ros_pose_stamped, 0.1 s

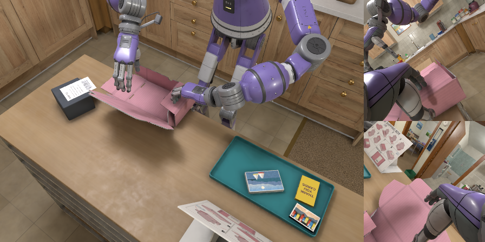R 605 -46 209, 12 5 -99, 91 39 13, 96, tips 15 -8 124, 21 102 125, 4 102 125, -12 102 122. L 498 94 78, 2 -36 -93, -3 93 -36, 54, tips 15 -12 124, 21 -82 126, 4 -81 125, -12 -81 121. Base. Camera 1086 476 864, -51 -35 -79, -56 83 0
right_pose: {position: {x: 0.6051, y: -0.0460, z: 0.2093}, orientation: {x: 0.551, y: 0.832, z: 0.054, w: 0.035}}
right_gripper: {position: 0.0957}
right_thumb: {thumb_x: 0.0153, thumb_y: -0.0083, thumb_z: 0.1242}
right_index: {index_x: 0.0209, index_y: 0.1024, index_z: 0.1250}
right_middle: {middle_x: 0.0037, middle_y: 0.1023, middle_z: 0.1252}
right_ring: {ring_x: -0.0123, ring_y: 0.1021, ring_z: 0.1219}
left_pose: {position: {x: 0.4984, y: 0.0939, z: 0.0784}, orientation: {x: -0.015, y: 0.983, z: -0.184, w: 0.005}}
left_gripper: {position: 0.0542}
left_thumb: {thumb_x: 0.0149, thumb_y: -0.0122, thumb_z: 0.1239}
left_index: {index_x: 0.0214, index_y: -0.0816, index_z: 0.1256}
left_middle: {middle_x: 0.0042, middle_y: -0.0810, middle_z: 0.1254}
left_ring: {ring_x: -0.0123, ring_y: -0.0814, ring_z: 0.1215}
base: {forward: 0.0000, left: 0.0000, turn_left: 0.000}

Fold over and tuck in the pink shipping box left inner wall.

right_pose: {position: {x: 0.6586, y: -0.0373, z: 0.2203}, orientation: {x: 0.540, y: 0.838, z: 0.067, w: 0.044}}
right_gripper: {position: 0.0960}
right_thumb: {thumb_x: 0.0153, thumb_y: -0.0082, thumb_z: 0.1243}
right_index: {index_x: 0.0208, index_y: 0.1025, index_z: 0.1250}
right_middle: {middle_x: 0.0043, middle_y: 0.1029, middle_z: 0.1258}
right_ring: {ring_x: -0.0123, ring_y: 0.1023, ring_z: 0.1218}
left_pose: {position: {x: 0.4979, y: 0.0942, z: 0.0752}, orientation: {x: -0.014, y: 0.984, z: -0.180, w: 0.003}}
left_gripper: {position: 0.0551}
left_thumb: {thumb_x: 0.0150, thumb_y: -0.0122, thumb_z: 0.1239}
left_index: {index_x: 0.0215, index_y: -0.0816, index_z: 0.1256}
left_middle: {middle_x: 0.0040, middle_y: -0.0829, middle_z: 0.1263}
left_ring: {ring_x: -0.0123, ring_y: -0.0816, ring_z: 0.1215}
